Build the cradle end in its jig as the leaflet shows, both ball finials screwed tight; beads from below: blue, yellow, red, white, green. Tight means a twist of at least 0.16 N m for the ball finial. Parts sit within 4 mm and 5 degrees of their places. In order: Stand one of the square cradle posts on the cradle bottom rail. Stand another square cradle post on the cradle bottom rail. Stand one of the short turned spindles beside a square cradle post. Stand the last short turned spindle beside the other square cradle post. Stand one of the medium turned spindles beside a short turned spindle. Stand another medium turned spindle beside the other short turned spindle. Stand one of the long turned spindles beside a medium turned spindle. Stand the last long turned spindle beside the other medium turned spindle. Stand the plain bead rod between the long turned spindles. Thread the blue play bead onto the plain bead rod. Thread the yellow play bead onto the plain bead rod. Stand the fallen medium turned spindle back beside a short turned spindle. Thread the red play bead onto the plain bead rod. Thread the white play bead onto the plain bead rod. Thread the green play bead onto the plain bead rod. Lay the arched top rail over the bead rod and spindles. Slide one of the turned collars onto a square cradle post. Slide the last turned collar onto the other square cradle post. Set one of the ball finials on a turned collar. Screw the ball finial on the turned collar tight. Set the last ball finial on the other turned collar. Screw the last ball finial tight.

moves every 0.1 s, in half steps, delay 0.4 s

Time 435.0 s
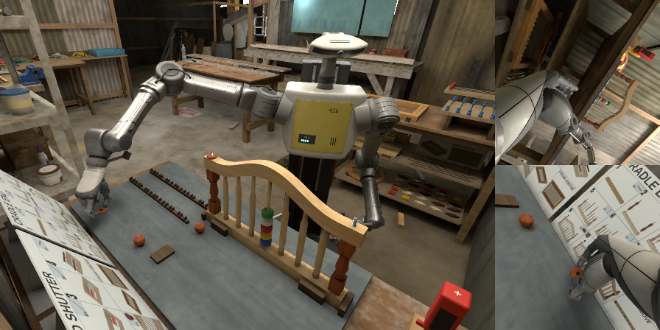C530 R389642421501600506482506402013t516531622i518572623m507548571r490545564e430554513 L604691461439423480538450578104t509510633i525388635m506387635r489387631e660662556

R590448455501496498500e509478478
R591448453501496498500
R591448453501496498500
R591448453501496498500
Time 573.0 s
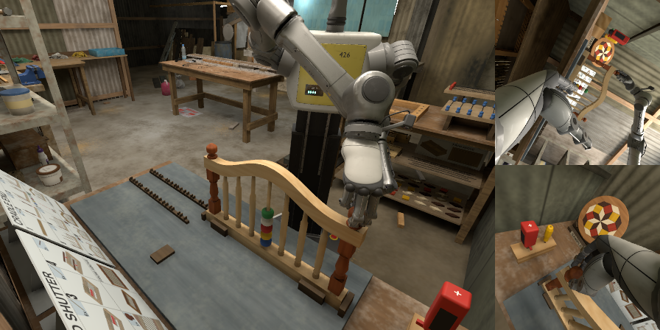C530 R560587356503599510473511404024t515531634i527570635m506571635r489546561e508493432 L604641461439423480538450578104t509510633i525388635m506387635r489387631e660612556

R503500499502536501500t503535486
R502498501502538501500t503535485
R503498502500538500500t503535485e538506496
R502498501500532500500t503535485
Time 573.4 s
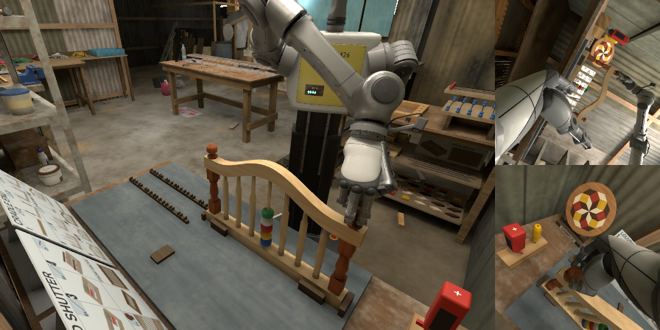C530 R560587356506599509451510414023t515531634i527570635m506570635r488547560e514493432 L604641461439423480538450578104t509510633i525388635m506387635r489387631e660612557

R501498503502522501500t503535486i496485495
R501498503500512500500t503534486m498482493
R501498503500506500500t503535486
Rt503535486
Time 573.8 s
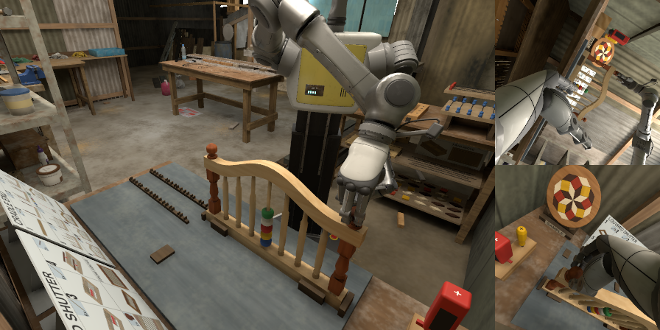C530 R560587356508599507431511429023t515531634i527569635m508572635r488547560e520494431 L604641460439423480538450578104t509510633i525388635m506387635r489387631e660612557

Rt503535486
Rt503535486
Rt501518495i498492498m500491497
Rt500501500i501500500m500499500
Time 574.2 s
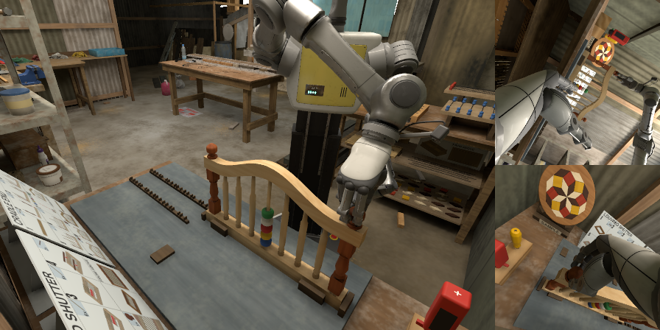C530 R560587355508599507428511431023t515531634i527569635m506572635r488547560e521494431 L604641460439423480538450578104t509510633i525388635m506387635r489387631e660612557

Rt500499500i500501500m500501500
hold
Ri499501500m500501500
Rt500500499i500501500
Rt499496500i500505500m500504500
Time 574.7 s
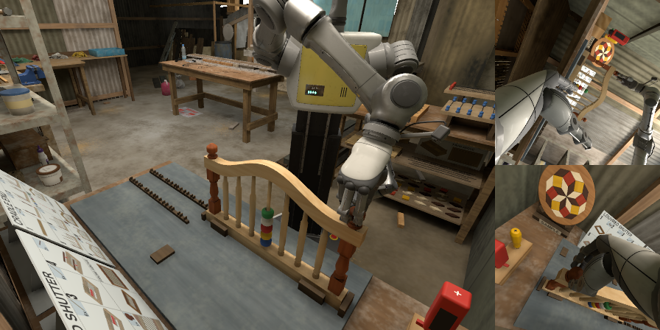C530 R560587355508599507427511432027t515529634i528570635m507573635r488547560e521494431 L605641460439423480538450578104t509510633i525388635m506387635r489387631e660612557

Rt499491500i499510500m500509500r500498505
Rt499493500r500499505
Rt499497500i499504500m500503500r500499506
Rm500499500r501499505
Rm500497500r501499505
Rr500498504
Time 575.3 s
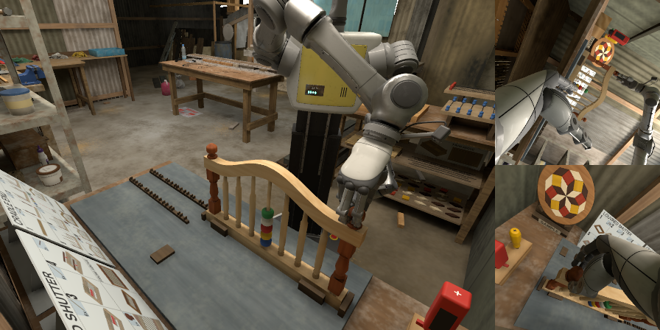C530 R560587356508599507427511433040t514523634i527578635m507580635r489546563e522494431 L604641460439423480538450578104t509510633i525388635m506387635r489387631e660612557

hold
hold
R498490503
R498480503
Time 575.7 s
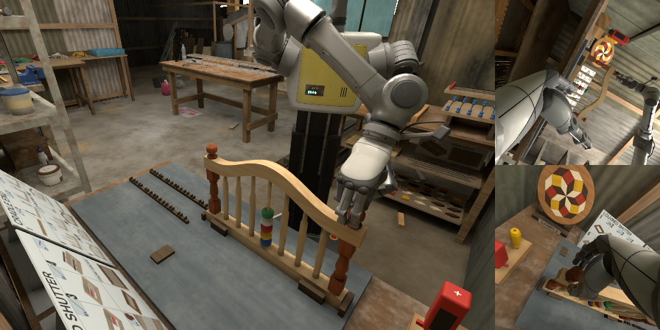C530 R560587356508599507427511433043t514521634i526580635m507580635r489544570e522494431 L604641460439423480538450578104t509510633i525388635m506387635r489387631e660612557

R500464504
R506452506
R524446515e519470512
R546444524
